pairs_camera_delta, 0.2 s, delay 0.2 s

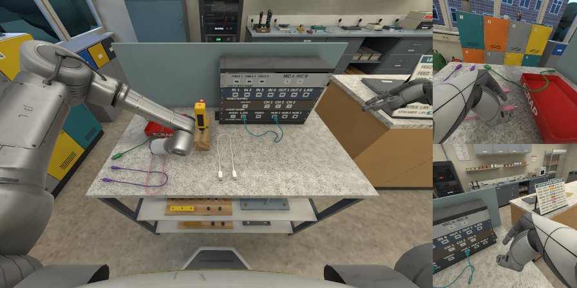R 471 -121 442, -45 18 87, 71 -53 47, 14, tips 15 29 134, 16 73 135, 7 47 80, -11 43 71. L -253 0 702, -10 1 99, 99 -12 10, 14, tips 15 -29 134, 16 -72 135, 7 -47 80, -11 -43 72. Base. Head 0 48. Camera 1411, 0 -67 -74

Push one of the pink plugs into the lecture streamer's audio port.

R: position x=+0 y=+0 z=+0 grip=-1 thumb thumb_x=+0 thumb_y=+0 thumb_z=+0 index index_x=+0 index_y=+0 index_z=+0 middle middle_x=+0 middle_y=+0 middle_z=+0 ring ring_x=+0 ring_y=+0 ring_z=+0 | L: position x=-1 y=+6 z=+17 rotation rx=+0.1 ry=+0.2 rz=+0.1 grip=+1 thumb thumb_x=+0 thumb_y=+0 thumb_z=+0 index index_x=+0 index_y=-1 index_z=+0 middle middle_x=+0 middle_y=+0 middle_z=+0 ring ring_x=+0 ring_y=+0 ring_z=+0 | base forward=+0 left=+0 turn_left=+0.0 | head pan=+0.0 tilt=-0.2
